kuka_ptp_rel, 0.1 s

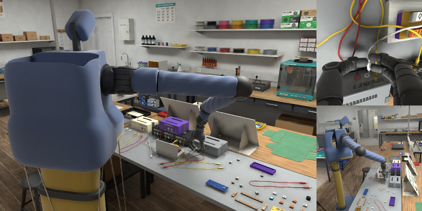R joints 75 83 -107 110 -45 -7 56, 569 -566 46, 20 18 -96, 55 79 26, 2, tips 0 -14 158, 15 6 161, -15 14 161. Torso joints 904. Base. Camera -1071 -641 890, 93 19 -30, 20 -98 -1

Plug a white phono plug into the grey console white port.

PTP_REL {A1 -0.85, A2 -0.16, A3 0.38, A4 -0.39, A5 0.48, A6 0.00, A7 -0.29}
GRIP(0.0)
SET_torso({t1 2.7})
